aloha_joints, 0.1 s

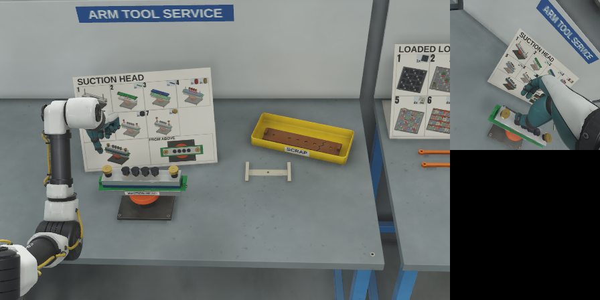R joints 44 2 97 2 -103 1, 585 -246 244, 0 0 -100, 100 -1 0, 42, tips 15 18 124, 24 75 125, 6 75 125, -10 40 66, -21 39 59. Torso joints 404. Base. Camera -596 -686 1379, 71 6 -70, 4 -100 -5
[0.769, 0.042, 1.686, 0.034, -1.803, 0.013, 0.43, 0.015, 0.018, 0.124, 0.024, 0.075, 0.125, 0.006, 0.075, 0.125, -0.010, 0.040, 0.066, -0.021, 0.039, 0.059, 0.404, 0.000, 0.000, 0.000]

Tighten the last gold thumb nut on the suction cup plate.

done
